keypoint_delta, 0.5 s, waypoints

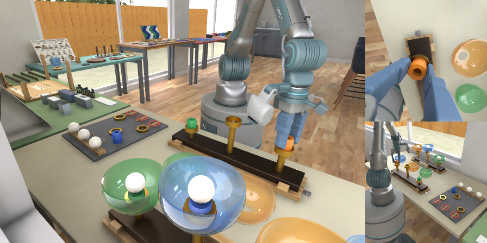R 294 332 541, 0 100 -1, -89 0 -45, 36. Base. Camera 484, 0 44 90, 100 -1 0

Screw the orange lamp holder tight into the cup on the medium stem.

R498499502512501500489501502 B500500500
